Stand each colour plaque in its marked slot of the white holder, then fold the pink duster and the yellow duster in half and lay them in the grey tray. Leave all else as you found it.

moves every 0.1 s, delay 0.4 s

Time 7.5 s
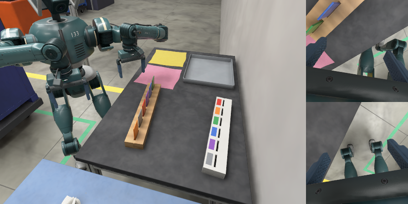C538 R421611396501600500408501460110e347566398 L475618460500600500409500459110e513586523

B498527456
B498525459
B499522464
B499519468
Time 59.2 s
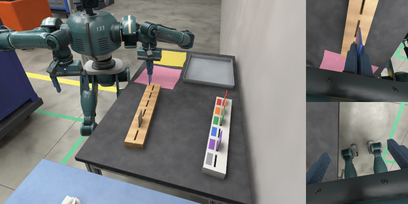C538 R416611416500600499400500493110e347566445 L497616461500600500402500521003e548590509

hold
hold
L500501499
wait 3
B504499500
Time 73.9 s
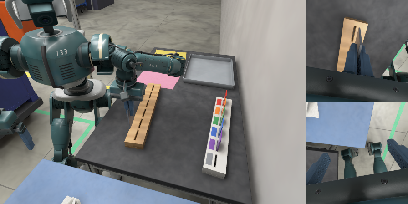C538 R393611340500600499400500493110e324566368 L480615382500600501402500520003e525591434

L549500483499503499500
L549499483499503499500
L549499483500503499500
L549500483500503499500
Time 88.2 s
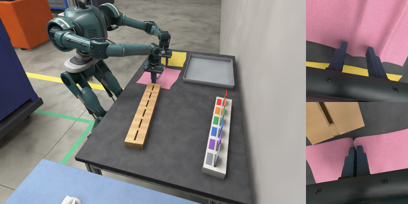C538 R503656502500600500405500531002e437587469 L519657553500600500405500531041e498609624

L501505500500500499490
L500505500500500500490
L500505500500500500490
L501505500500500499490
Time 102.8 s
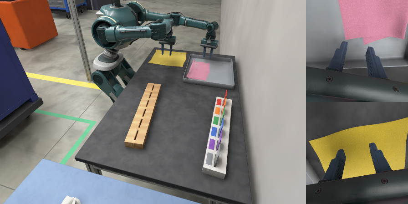C538 R527640572500600500404500527046e509575501 L601649573500600500417500555036e544593622

L501517501e498504498
L501512500500499500493
L502505500
L503506499500500500490
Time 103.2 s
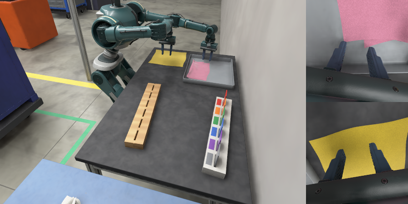C538 R527640572500600500404500527046e509575501 L601655573500600500415500552040e544596622

L503506498500500500490
L503506498500500500490
L504506498
L504506498500500499493
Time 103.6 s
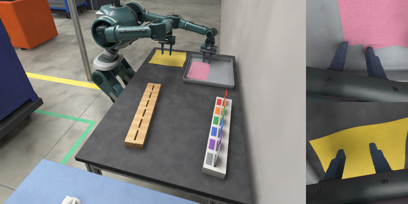C538 R527640572500600500404500527046e509575501 L602659574500600500414500551033e544597620

L504505498
L503506499500500500496
L504506498
L504505498
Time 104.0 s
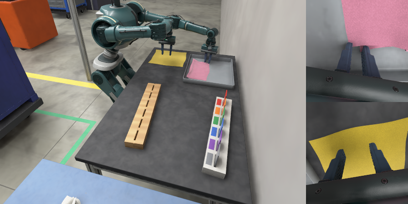C538 R527640572500600500404500527046e509575501 L603659573499600500414499551019e543597617

hold
L501503500
L500498500
L499490500500500500514
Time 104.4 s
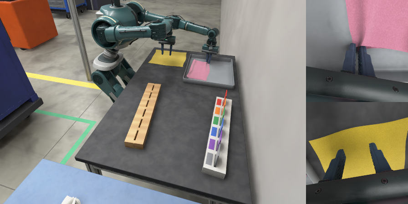C538 R527640572500600500404500527046e509575501 L604659572500600500414500551007e542596613

L495478501
L491471503500500500518
L491475503
L493483502
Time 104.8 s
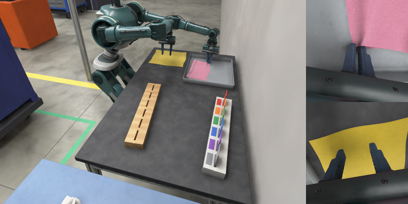C538 R527640572500600500404500527046e509575501 L605659572500600500414500551007e542596612

L496491501
L499497500500500500500
hold
hold
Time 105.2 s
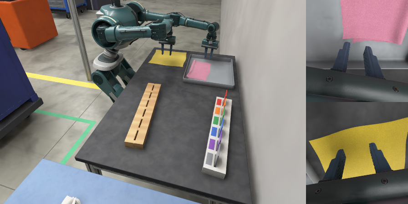C538 R527640572500600500404500527046e509575501 L602649572500600500414500551027e544592620

L493499509
L484498519500498500504
L475497530500496500500e500502552
L468496537500496500505e495501560
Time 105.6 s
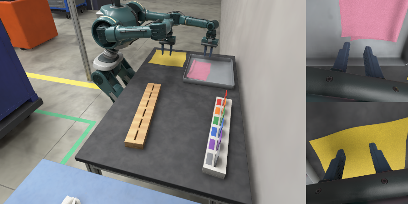C538 R527640572500600500404500527046e509575501 L601646573500600500414500551027e544592622

R500501500 L465495541500496501500e489502561
L465496542500496501503e486502555
R500501500 L464496541500495501500e482502552
R500501500 L462496541500495501500e479500549
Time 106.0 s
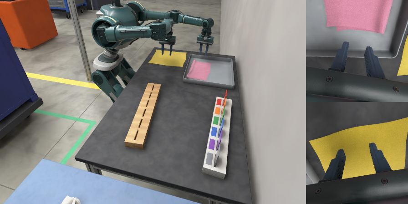C538 R527640572500600500404500527046e509575501 L593645582501600500412501548033e545593636

R500501500500499500500 L461497539500495501500e476499546
R500501500 L460498538500495501506e473496544
R500501500 L459498536500494501500
L458499536500494501503
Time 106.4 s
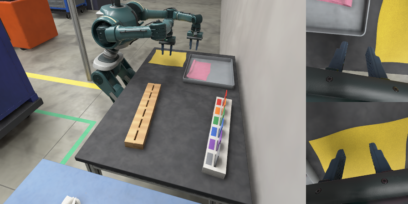C538 R527640572500600500404500527046e509575501 L578643600501600500409501542036e539593661

R500501500 L458500534500494501500
L459501532500494501500
L466501525501496501500
L476500517501497501500
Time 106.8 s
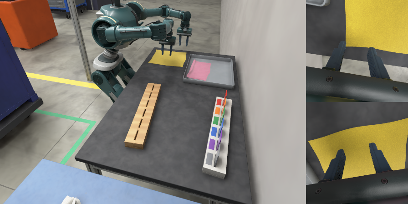C538 R527641572500600500403500526046e509576501 L560641616501600500406501534045e527592681

L489500508
hold
hold
L500500500
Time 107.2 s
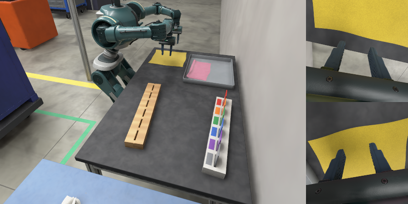C538 R527641572500600500403500526046e509576501 L544641629501600500404500527045e512590695

R500501500 L499501500
R500508500 L498508497
R499517500500499500500 L496517494500499500500
R498527500 L493528489499498500500
R498532499500498499500 L491534486499498500500
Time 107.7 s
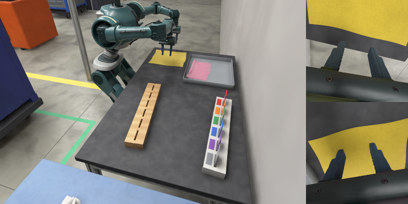C538 R527641572500600500403500526046e509576501 L543641630500600500403500526045e509589697

R499527500 L492530489
R499519500 L495521493500499500500
R499513500 L497514497
R500510500500500500488 L499511499500500500489
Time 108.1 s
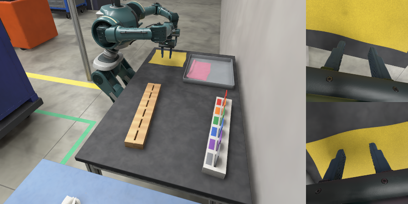C538 R527648572500600500403500525046e509579501 L541649627500600500403500525045e510591696

R500505500500499500500
R501503500500499500490 L501505500500499500490
R501503499500500500490 L502505500500499500490
R501503499500500500490 L502505500500500499490
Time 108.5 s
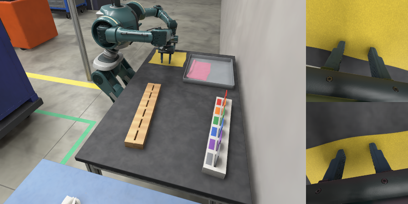C538 R526658572500600500403500524046e510584502 L538659624499600500403499523045e513595694

R501503499500500500490 L502505500499500499490
R501503500500500500490 L501505500499500500490
R501503500500500500490 L501505500500500500490
R501503499500500500491 L501505501500500500491
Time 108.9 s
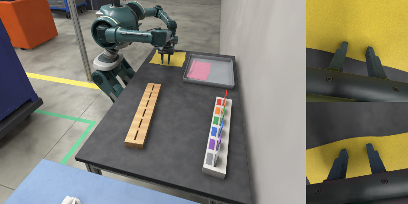C538 R526658572500600500403500523034e510585502 L538659624499600500403499523035e513595694

R501503499500500500492 L500505501500500500492
R501503499
R501501499500500500495 L499503501
R501498499 L499500501
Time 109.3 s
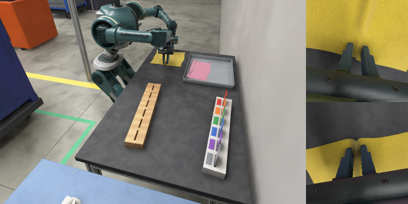C538 R526658572500600500403500523015e510585502 L538659624500600500403500523017e513595694

R501495499 L499497501500501501495
R500493500 L499495501
R500495500 L500495501
hold
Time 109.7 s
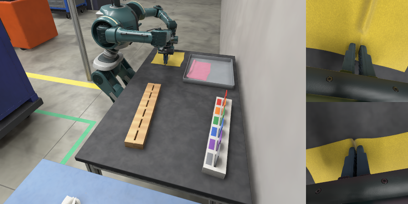C538 R526658572500600501403500523002e510585501 L538659624501600500403501523008e513595694

hold
hold
R500490500 L500490500
R500479500 L500479500
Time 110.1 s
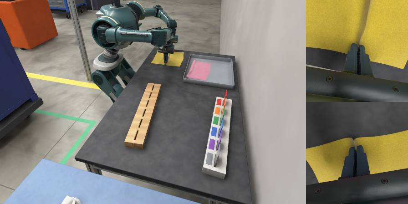C538 R526656572501600501403500523002e510584501 L538658624500600499403500523002e512595695

R500471499 L500471500
R500467500 L500467500
R500464500 L500464501e502488499
R499464500 L499464501
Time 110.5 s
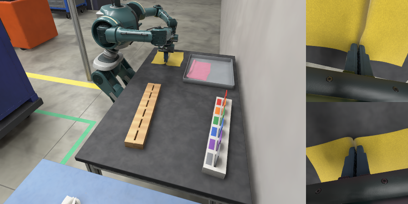C538 R526653572501600501403500523002e509583501 L538654624500600499403500523002e512594695

R500464500 L499465500
R501464499 L500465500
R504465497 L504465498
R509468493499500500500 L510468494
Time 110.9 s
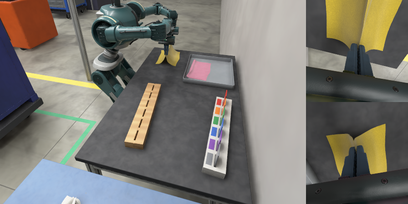C538 R526638572501600501403501523002e508576500 L538639624500600499403500524002e512590695

R520475486498501497500e494484495 L521475486500500496500
R530484479498501493500 L531483479499500493500
R536492474498501492500 L537491475498501492500e523497478
R539498472498501492500 L540497473498501491500e521498477
